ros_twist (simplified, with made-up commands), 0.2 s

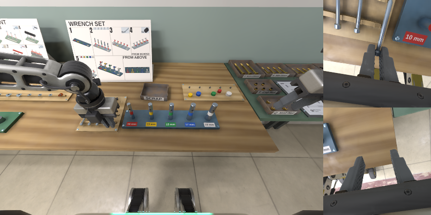R 347 -378 166, 21 0 -98, -1 -100 0, 44. L 351 193 54, 0 -4 -100, -1 -100 4, 9. Base. Head 0 50. Camera 117 0 429, 64 0 -77, 0 -100 0

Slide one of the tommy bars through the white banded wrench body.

right_twist: {linear: {x: 0.000, y: 0.000, z: 0.000}, angular: {x: 0.00, y: 0.00, z: 0.00}}
right_gripper: {position: 0.044}
left_twist: {linear: {x: -0.168, y: -0.147, z: 0.088}, angular: {x: -0.27, y: -0.01, z: 0.00}}
left_gripper: {position: 0.000}
cmd_vel: {linear: {x: 0.000, y: 0.000}, angular: {z: 0.00}}
head: {pan: 0.00, tilt: 0.00}
